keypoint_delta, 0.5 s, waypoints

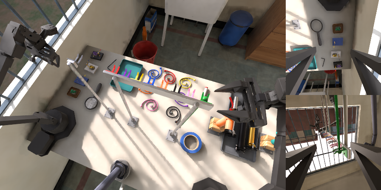R 216 446 167, -100 0 7, -7 -4 -100, 65. L -455 587 425, 0 100 0, -88 0 47, 66. Camera 910, -4 92 39, 100 5 0

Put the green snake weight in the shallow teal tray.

R464504493497498455504501540 L500500500
